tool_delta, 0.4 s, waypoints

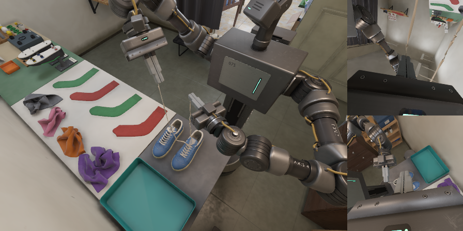R -56 322 349, 34 79 -51, -83 0 -55, 0. L 49 460 394, -50 0 86, -86 0 -50, 0. Base. Camera 920, -4 83 56, 100 4 0

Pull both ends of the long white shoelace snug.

R550447543500500500499 L500500500 B500500500
